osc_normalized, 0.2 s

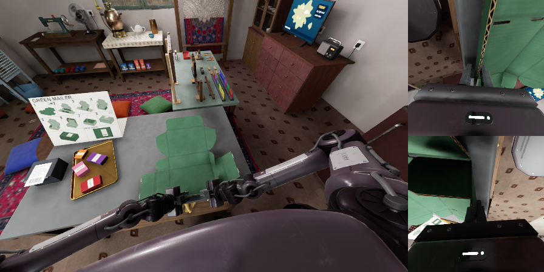R 314 -59 817, 35 48 -80, -93 8 -36, 3. L 318 24 822, 28 -52 -81, 93 -7 36, 20. Base. Head -15 52. Camera 120 -7 1522, 60 -17 -78, -26 -97 1

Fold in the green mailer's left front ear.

[0.000, 0.000, 0.000, 0.000, 0.000, 0.000, 1.00, -0.044, 0.103, 0.141, 0.000, 0.000, 0.000, 0.64, 0.000, 0.000, 0.000, 0.000, 0.000]
